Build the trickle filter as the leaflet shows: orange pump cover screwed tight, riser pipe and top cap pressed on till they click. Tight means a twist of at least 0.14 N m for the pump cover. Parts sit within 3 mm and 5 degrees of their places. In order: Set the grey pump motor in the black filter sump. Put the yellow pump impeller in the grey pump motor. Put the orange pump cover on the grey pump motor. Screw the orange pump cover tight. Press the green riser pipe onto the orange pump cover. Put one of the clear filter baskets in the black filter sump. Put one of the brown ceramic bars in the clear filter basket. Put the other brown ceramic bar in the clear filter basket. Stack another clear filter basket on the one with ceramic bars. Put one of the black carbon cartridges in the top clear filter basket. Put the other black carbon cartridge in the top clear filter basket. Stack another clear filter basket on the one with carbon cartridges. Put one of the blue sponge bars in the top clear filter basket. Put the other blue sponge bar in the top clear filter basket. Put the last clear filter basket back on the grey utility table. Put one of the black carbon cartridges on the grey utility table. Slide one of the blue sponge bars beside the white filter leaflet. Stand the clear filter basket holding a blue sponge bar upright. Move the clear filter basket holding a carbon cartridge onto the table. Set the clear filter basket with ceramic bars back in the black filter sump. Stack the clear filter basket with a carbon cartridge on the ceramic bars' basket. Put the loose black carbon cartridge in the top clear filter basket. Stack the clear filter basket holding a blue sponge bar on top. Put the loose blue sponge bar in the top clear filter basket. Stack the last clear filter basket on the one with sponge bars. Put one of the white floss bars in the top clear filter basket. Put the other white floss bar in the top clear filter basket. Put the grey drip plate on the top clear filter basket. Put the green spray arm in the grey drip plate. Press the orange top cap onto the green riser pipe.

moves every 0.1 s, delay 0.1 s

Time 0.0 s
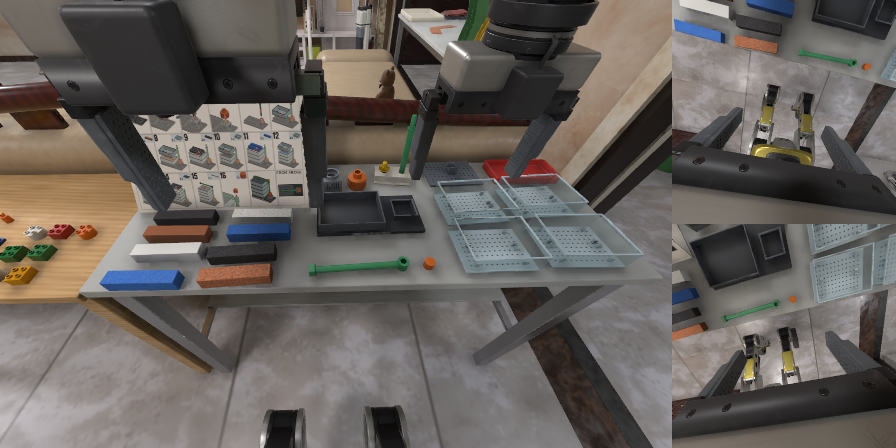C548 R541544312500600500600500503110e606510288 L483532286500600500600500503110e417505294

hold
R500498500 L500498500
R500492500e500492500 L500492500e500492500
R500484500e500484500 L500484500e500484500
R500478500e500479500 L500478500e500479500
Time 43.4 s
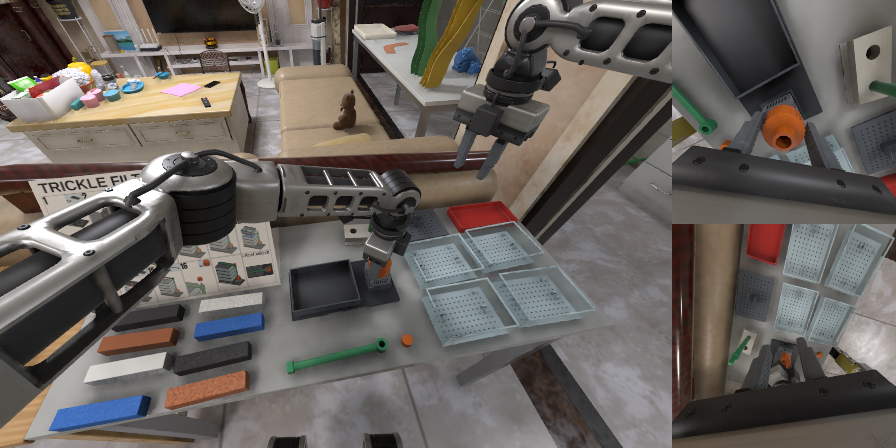C548 R564567345500600500564501423036e607514287 L526620327500600500541500591058e463544300

L500500500500446500500
L500499500500446500500
L500500500500446500500
L500500500500447500500
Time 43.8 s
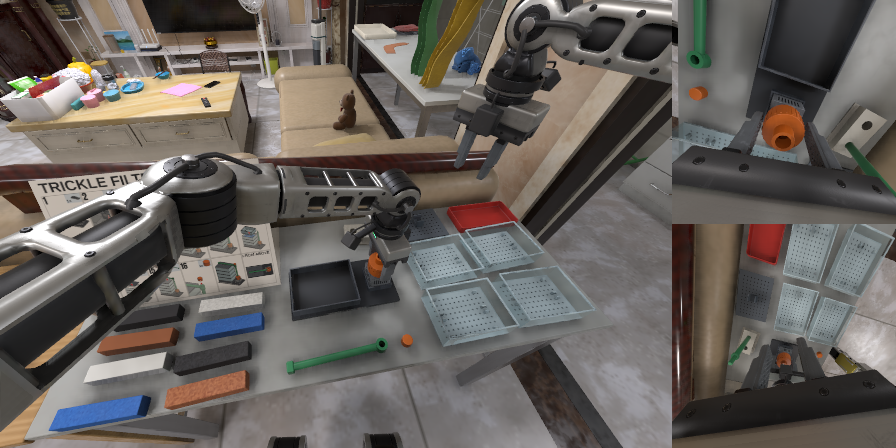C548 R564567345500600500564501423036e607514287 L526620327500600500462500592058e463545300

L500500500500447500500
L500500500500446501500
L500500500500446501500
L500500500500458500500
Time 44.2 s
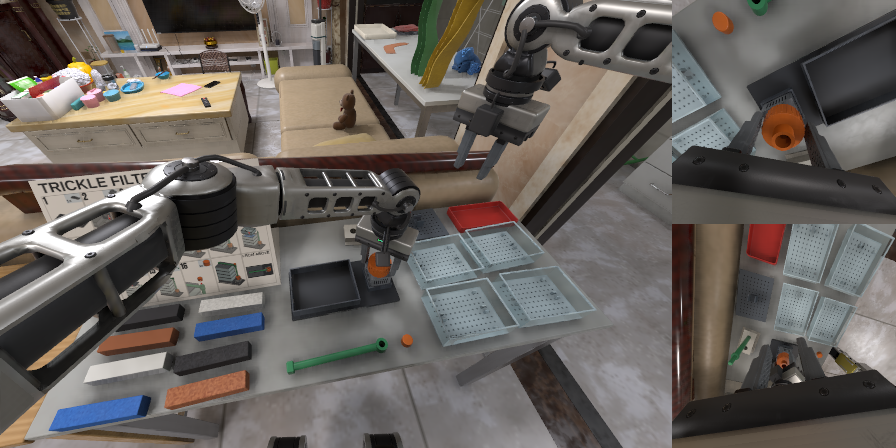C548 R564567345500600500564500423036e607514287 L526620327499600499407500537058e463546300

L500500500500480500500
L500500500500495500500
hold
L500500500500500500486
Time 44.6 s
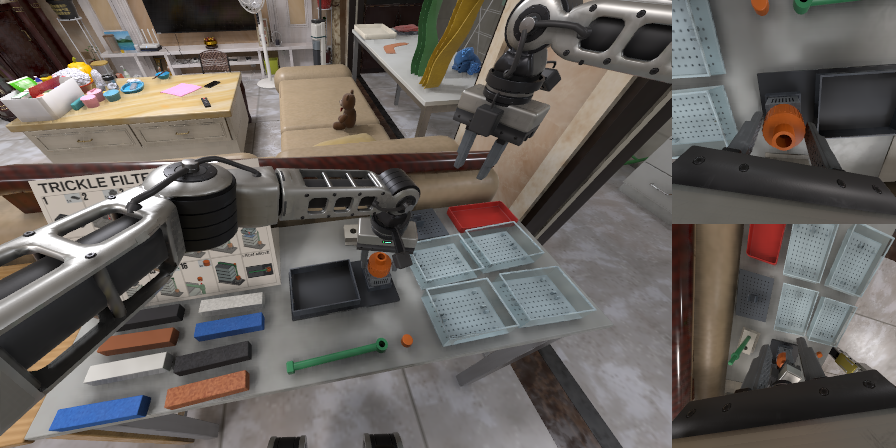C548 R564567345500600500564501423036e607514287 L526620327500600499400500510058e462546300

hold
hold
hold
L500500500500511500500
L500500500500531500500
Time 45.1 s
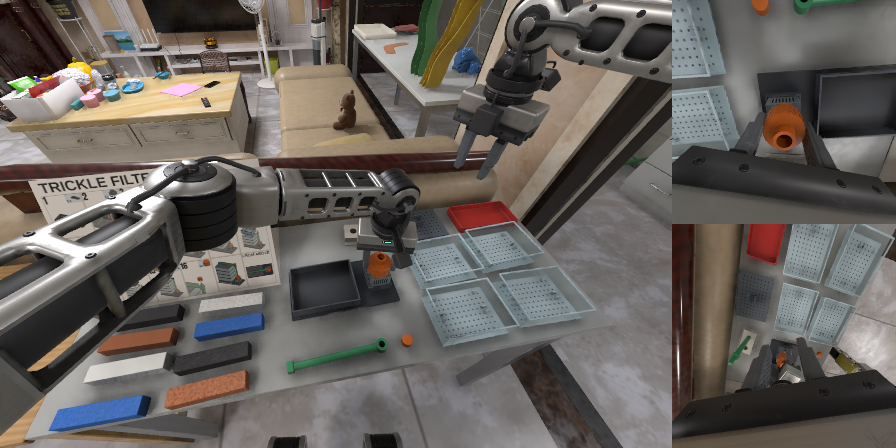C548 R564567345500600500564501423036e607514287 L526620327500600499400500510049e462546300

L500500500500544500500
L500501500500548500500
L500501500500549500500
L500501500500550500500
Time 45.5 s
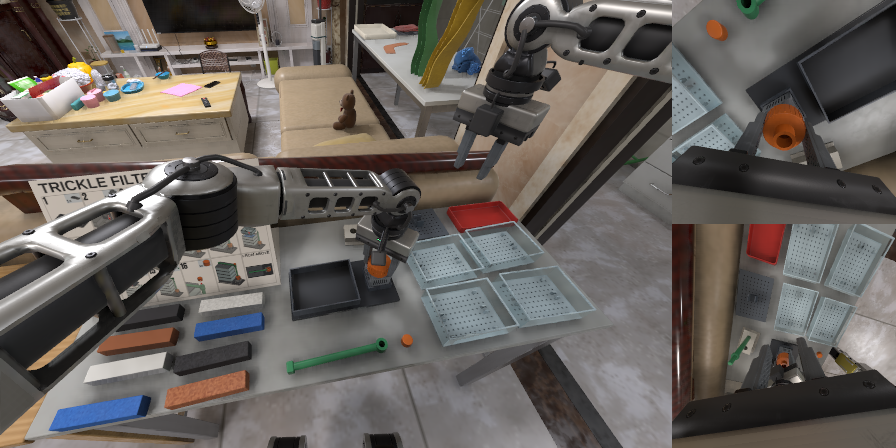C548 R564567345500600500564501423036e607514287 L527620327499600499421500562049e463546300

L499501501500549500500
L499501501500549500500
L499501501500549500500
L499501501500549500500
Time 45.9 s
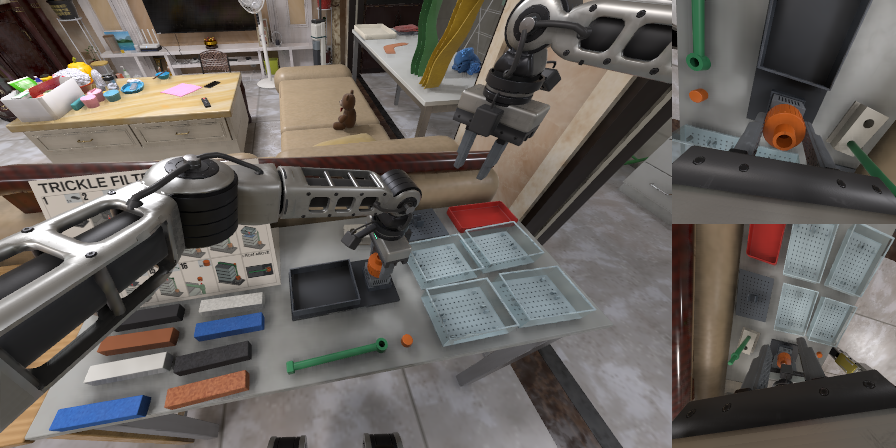C548 R564567345500600501564501423036e607514287 L527620327499600500483500599049e463545300

L499501501500549500500
L499501501500549500500
L499501501500549500500
L499501502500549500500
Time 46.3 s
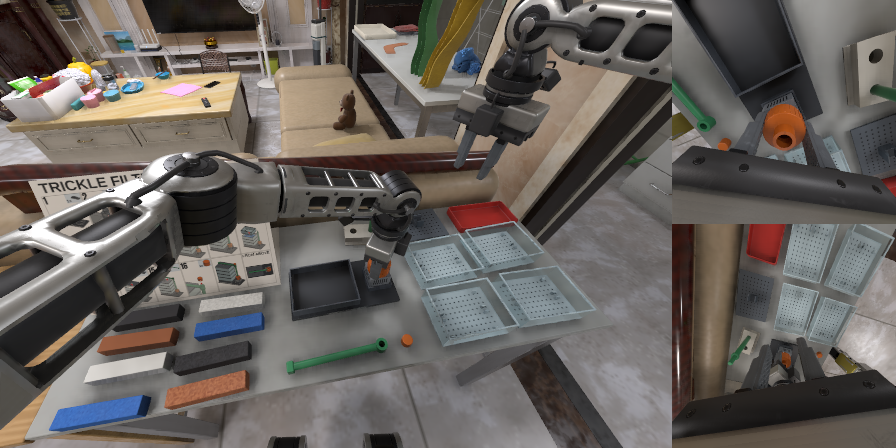C548 R564567345500600501564501423036e607514287 L527620327499600500553500584049e463544300

L500501502500549500500
L500501502500549500500
L500501501501549500500
L500501501501549500500
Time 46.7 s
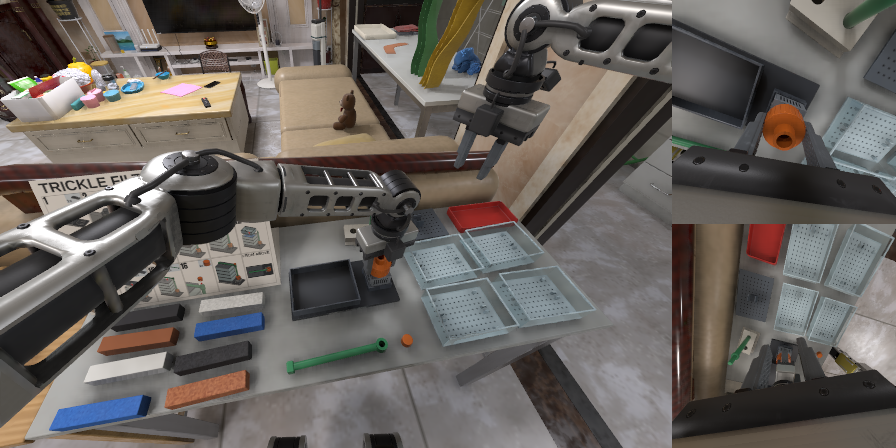C548 R564567346500600501564501423036e607514287 L527620327500600500596500527049e463544301

L500501502500549500500
L500501502500549500500
L500501502500549500500
L500501501501549500500
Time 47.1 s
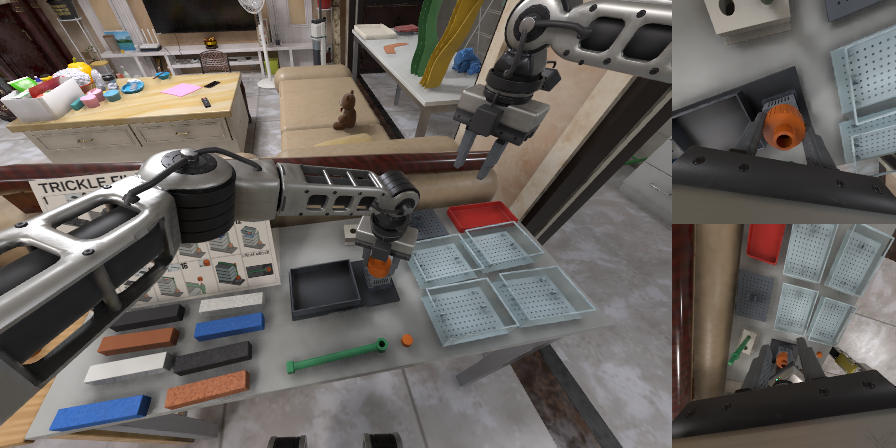C548 R564567346500600501564501423036e607514287 L527620327500600500590500456049e463543301

L500501501501538500500
L500501501500519500500
hold
hold
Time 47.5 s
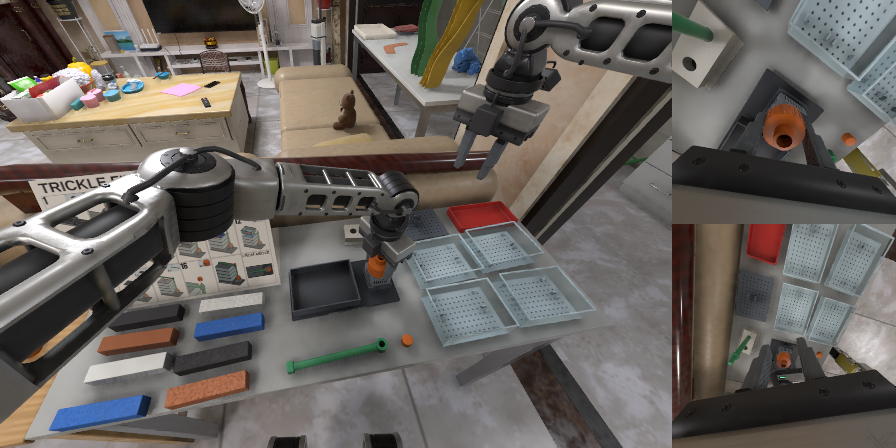C548 R564567345500600501564501423036e607514287 L526620327501600500555500416049e462543301

L500501501500500500514
L500501501500500500509
hold
hold
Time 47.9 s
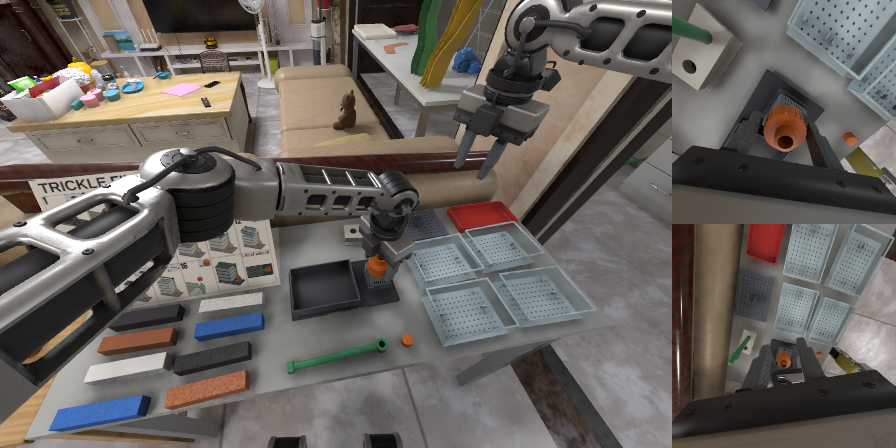C548 R564567345500600500564501423036e607514287 L526620327501600500554500416062e462543301

L501499500500496500500
L500500500500478500500
L500500500500459500500
L500500500500450500500
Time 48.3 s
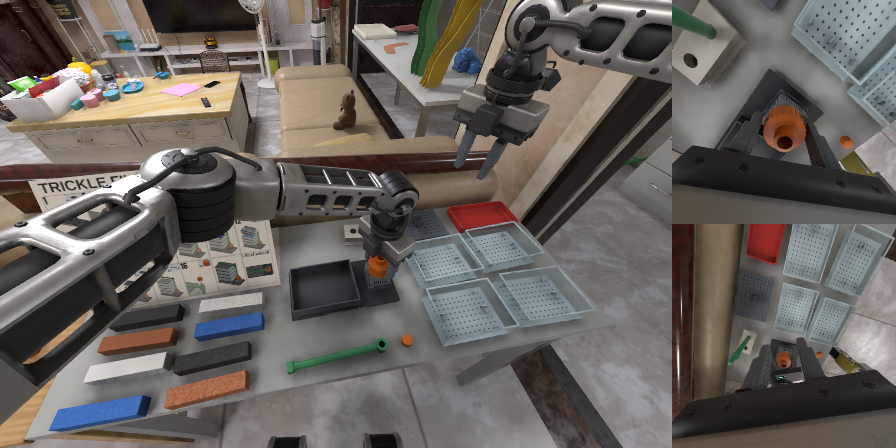C548 R564567345500600500564501423036e607514287 L527620327501600500565500424058e463543301

L500500500500448500500
L500500500500448500500
L500500500500448500500
L500500500500448500500
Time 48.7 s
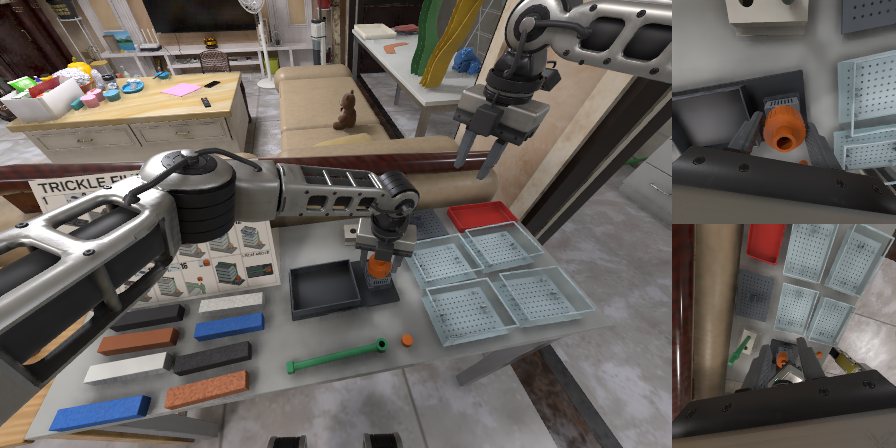C548 R564567345500600500564501423036e607514287 L526620327500600501599500490058e463544301

L500500500500448500500
L500500500500448500500
L500500500500448500500
L500500500500448500500
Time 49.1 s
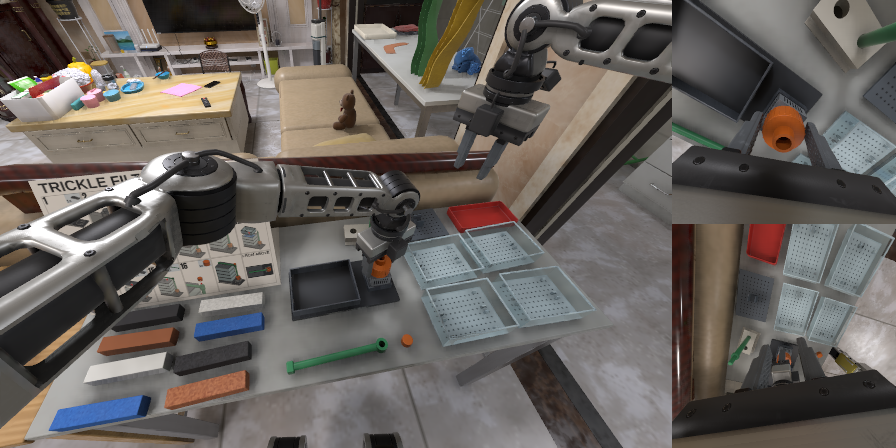C548 R564567345500600500564500423036e607514287 L526620327500600501578500562058e463544300

L500500499500448500500
L500500499500448500500
L500500500500448500500
L500500501500448500500
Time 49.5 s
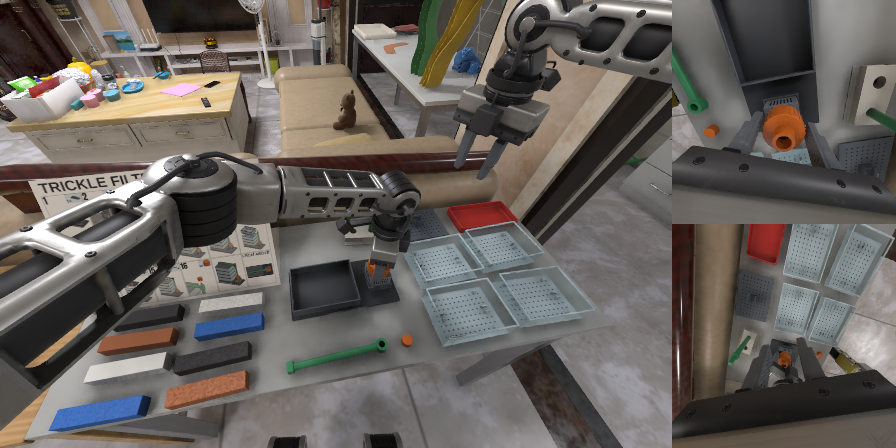C548 R564567345500600500564500423036e607514287 L526620327499600500512500599058e463545300

L500500500500448500500
L500500500500448500500
L500500500500448500500
L500500500500448500500
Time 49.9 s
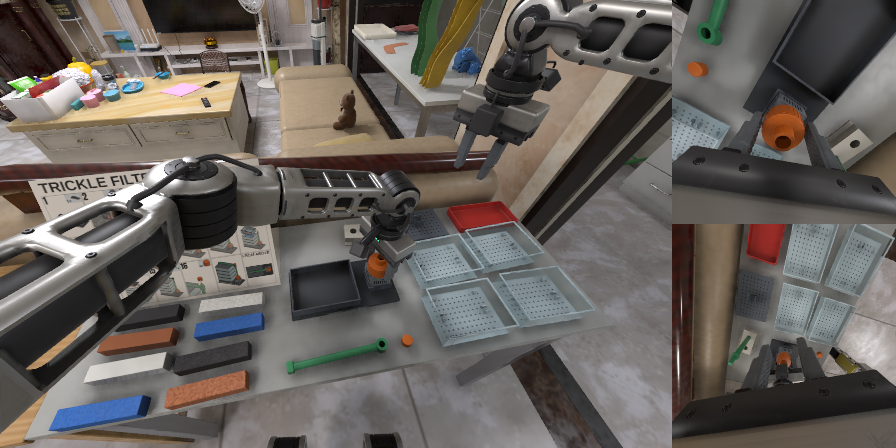C548 R564567345500600500564500423036e607514287 L526620327500600500439500579058e463546300

L500500499500448500500
L500500500500448500500
L500500500500448501500
L500500500500448501500
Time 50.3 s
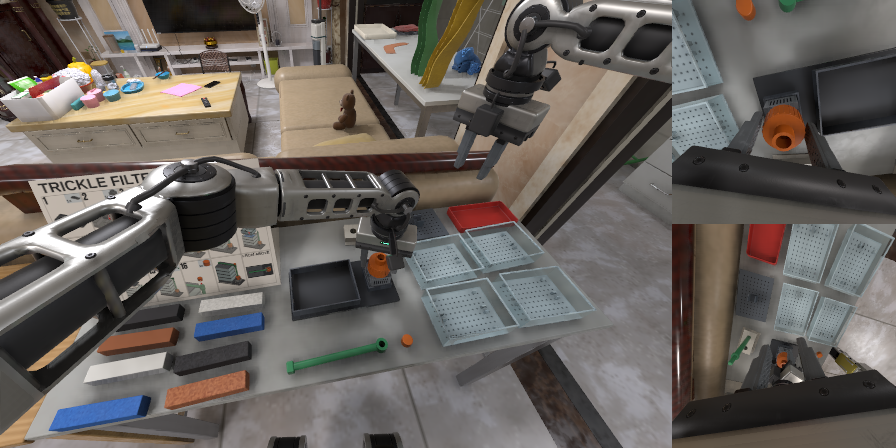C548 R564567345500600500564501423036e607514287 L527620327500600499401501514058e462547300

L500500500500448500500
L500500500500448500500
L500500500500448500500
L500500500500448500500
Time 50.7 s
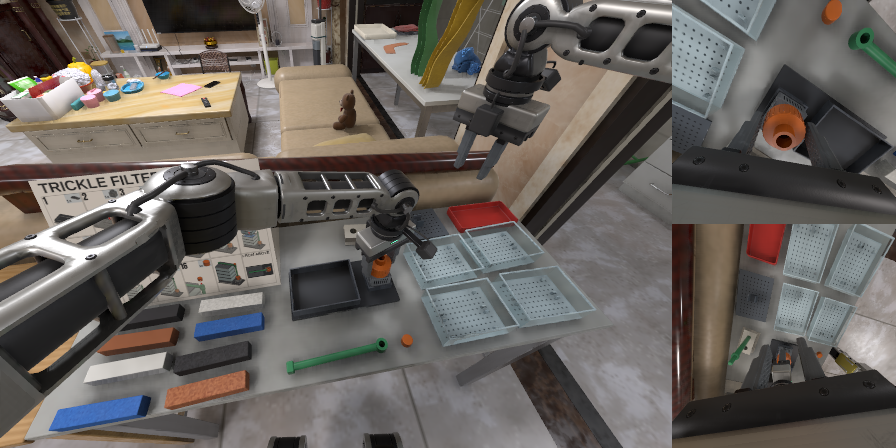C548 R564567345500600500564500423036e607514287 L526620327500600499420500440058e462548300

L500501500500452500500
L500501500500470500500
L500500500500489500500
hold
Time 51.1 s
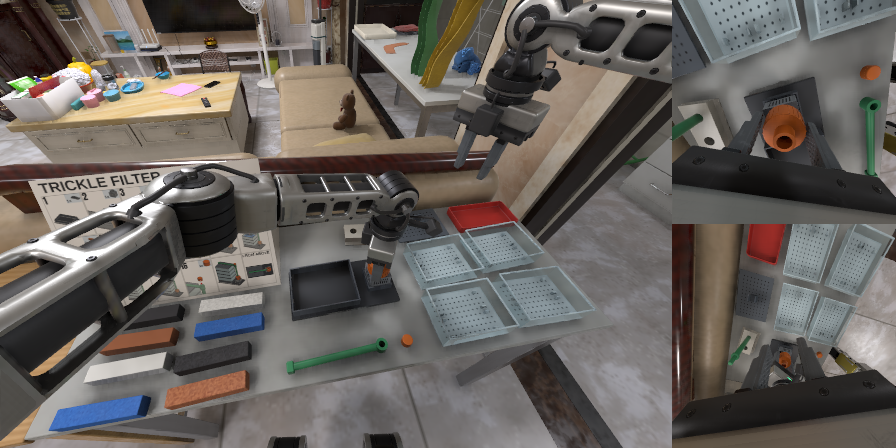C548 R564567345500600500564500423036e607514287 L527620327501600500472500404058e462549299

L500500500500500500486
hold
hold
hold
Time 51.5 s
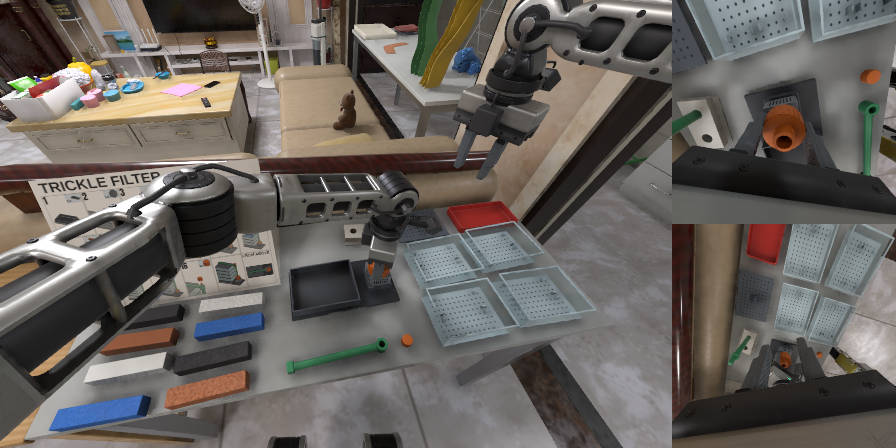C548 R564567345500600500564501423036e607514287 L527620327501600500474500404049e462549300

L500500501500503500500
L500500501500520500500
L500500500500539500500
L500500500501548500500
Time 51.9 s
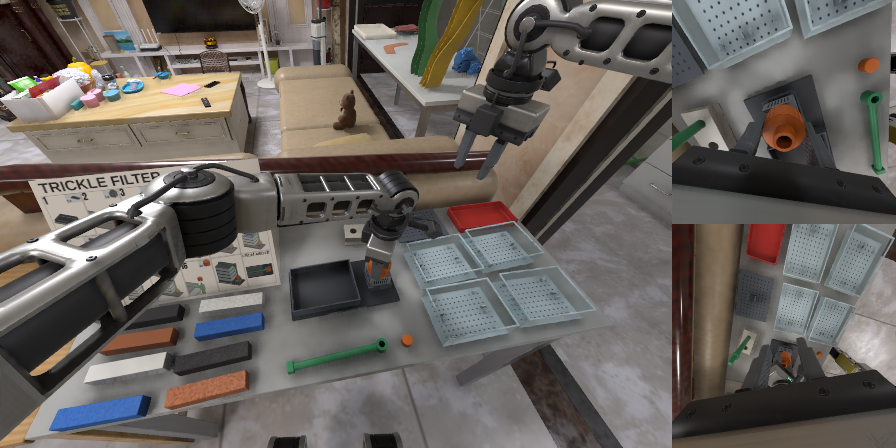C548 R564567345500600501564501423036e607514287 L527620327501600499462500408049e462549300

L500500500501549500500
L500500500500549500500
L500500501500549500500
L500500501500549500500
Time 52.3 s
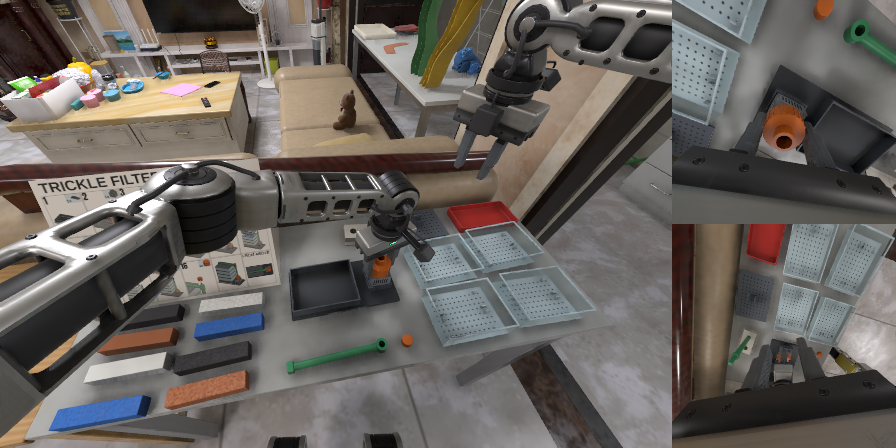C548 R564567345500600500564501423036e607514287 L526620327500600499407500464049e462547300

L500500500500549500500
L500500500500549500500
L500500500500549500500
L500500500500549500500
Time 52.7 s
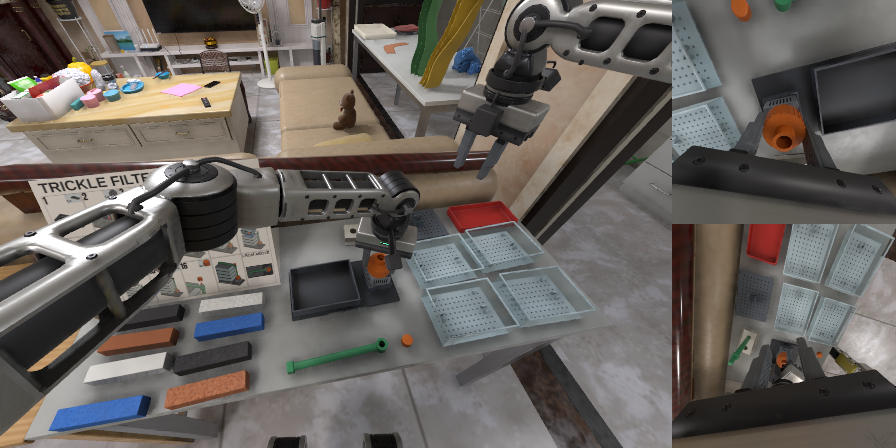C548 R564567345500600500564500423036e607514287 L527620327500600499407500536049e463546300

L500500500500550500500
L499500500500550500500
L499500501500549500500
L499499501500549500500
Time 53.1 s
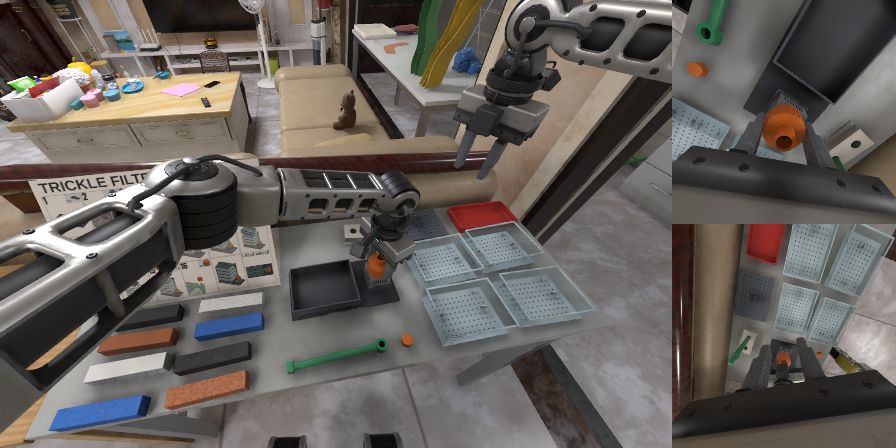C548 R564567345500600500564501423036e607514287 L526621327500600500455500589049e463546300

L500499501501549501500
L500500501501549500500
L500500501500549500500
L500499501500549500500
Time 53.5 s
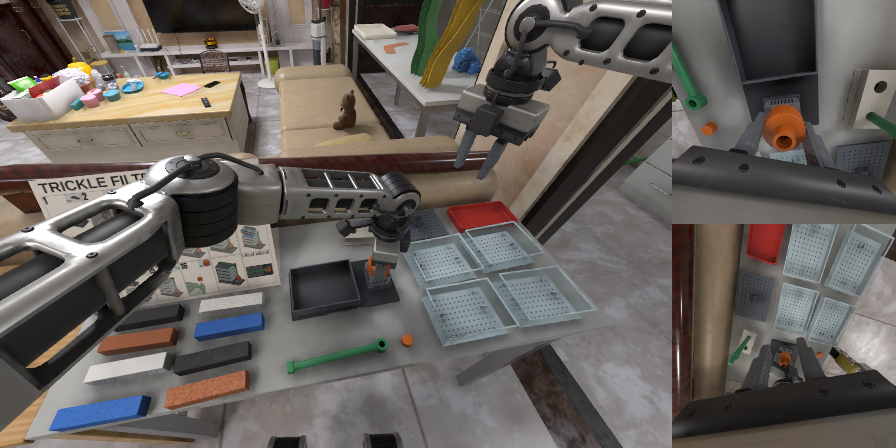C548 R564567345500600500564501423036e607514287 L526621327500600500526500597049e463545300

L500499501500550500500
L500499501500550500500
L500500501501547500500
L500501501501530500500
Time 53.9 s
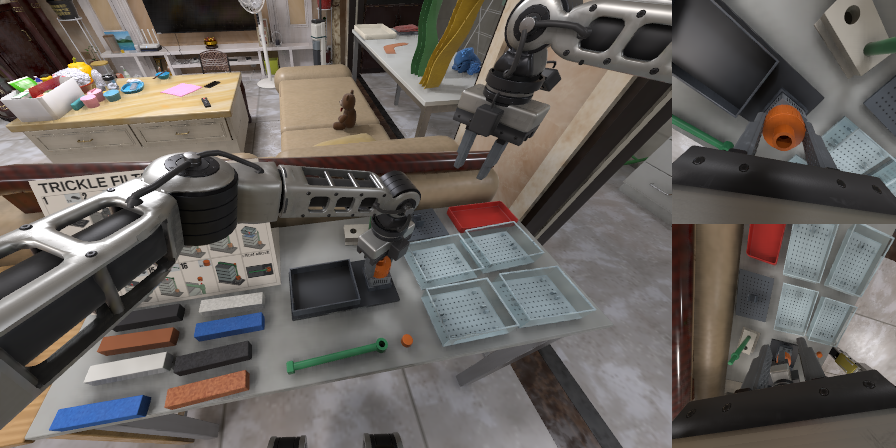C548 R564567345500600501564501423036e607514287 L526620327499600500583500556050e463544300

hold
hold
hold
L500500500500501500514
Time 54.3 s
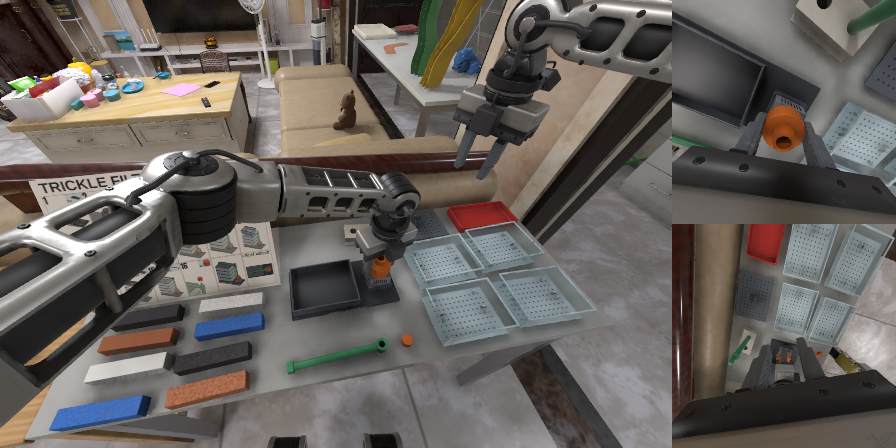C548 R564567345500600501564501423036e607514287 L526620327499600501591500541049e463544301

L500500500500501500511
hold
hold
L500497500
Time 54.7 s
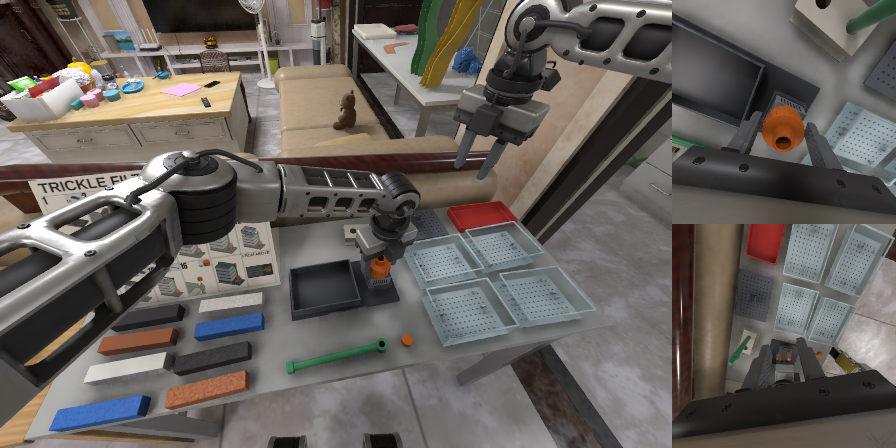C548 R564567345500600500564500423036e607514287 L526620327499600501592500540060e463544301

L500491500
L500479500
L500467499
R497501502 L492466497499498500500
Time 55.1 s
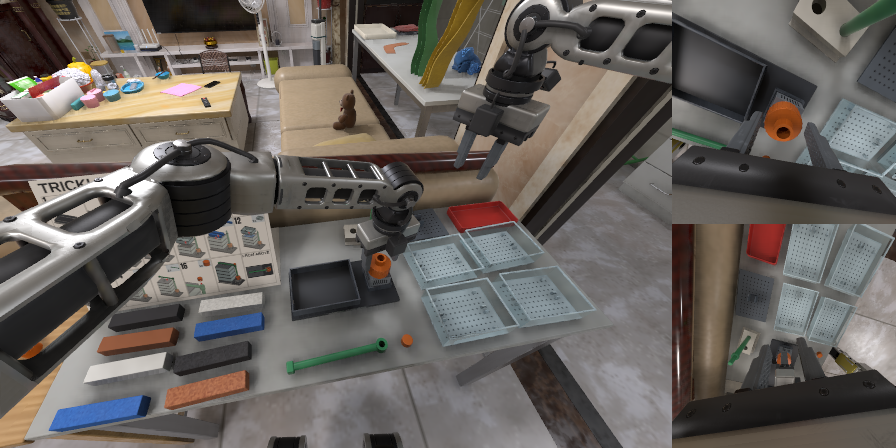C548 R564567345500600500564500423036e607514287 L526614327500600501592500540060e462541301

R492503505 L478475494499494500500
R482507509 L463488491500490500479
R471512515 L454499487500487500500
R462516520 L449505485499485500500
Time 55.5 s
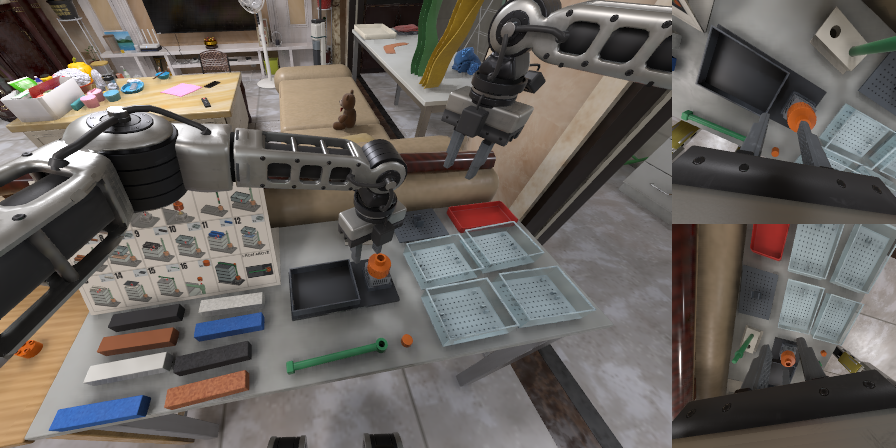C548 R558569348500600500564500423036e604515290 L515605324500600501587499549039e450534304

R457518523e460505526 L446507485499484500500
R454519523500500500500e456507524 L446507485500484500500
R454519523e452509522 L446507484500484500500
R458519522 L446507484499485500500
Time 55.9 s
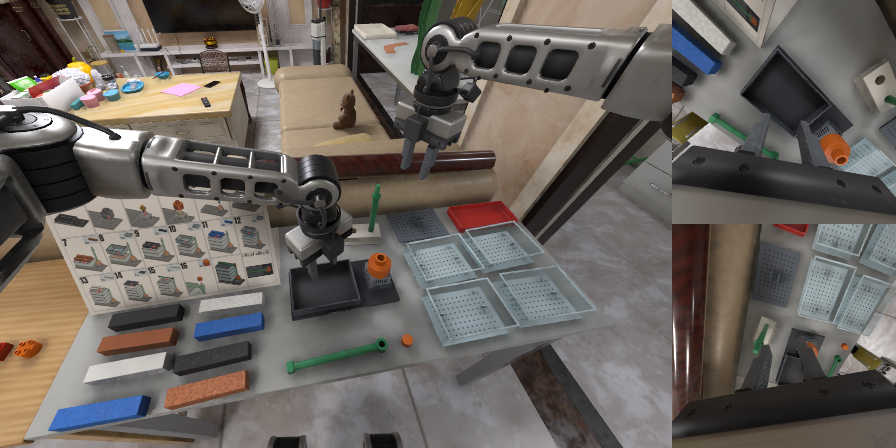C548 R540577358500600500564500423036e588517301 L492607317500600502573499568039e427533301

R465520519 L446507484499485500500
R475520513 L447507484499484501500
R488517506 L447507484499484501500
R498512502 L447507485500485500500e459498467
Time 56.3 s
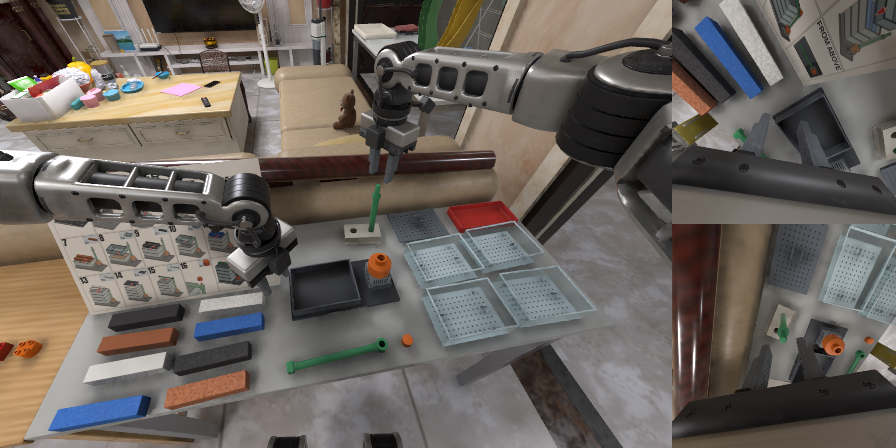C548 R526585365500600499564500423036e569523306 L469610310500600501555499583039e406533292

L447507485500485500500e460495463
R500501500 L447506485500485500500
R500500500 L447506484499485500500
L446507484499485501500
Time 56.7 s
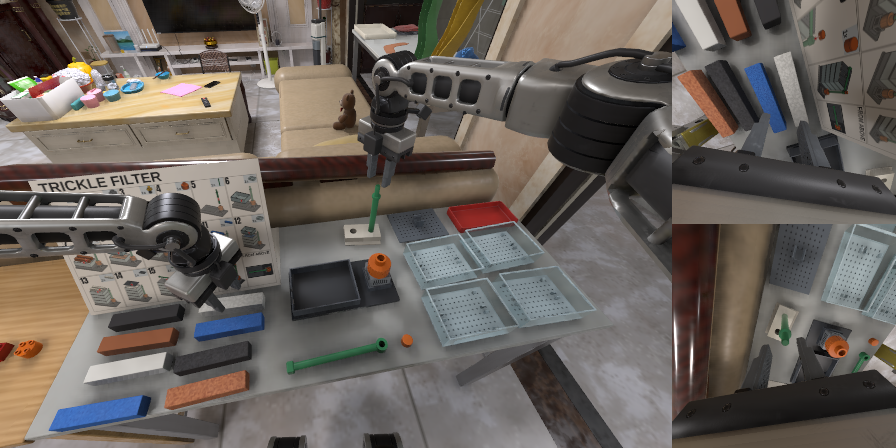C548 R526588365500600500564500423036e568524307 L446613304500600501535499594039e388532275

L447507485500484501500
L447507485500484500500
L447506484500485500500
L447506484500485500500
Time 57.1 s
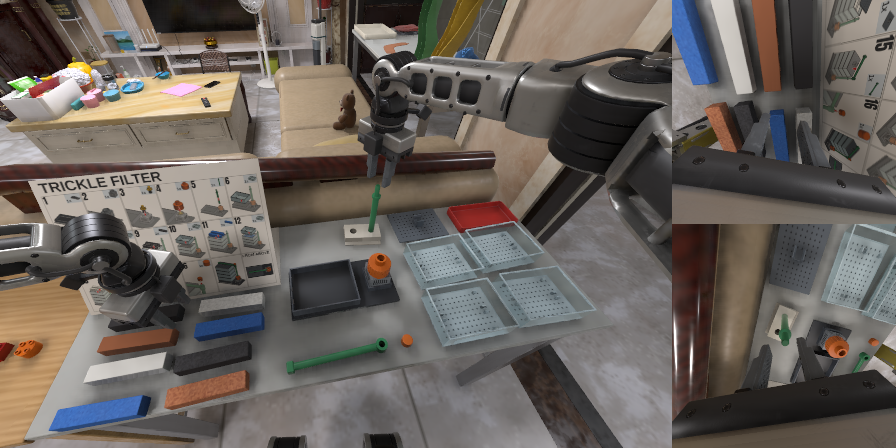C548 R526588365500600500564500423036e568524307 L423616297500600501512499599039e376532254

L447506485499485500500
L451508486499486500500
L458510488500488501500
L471512492500491501500
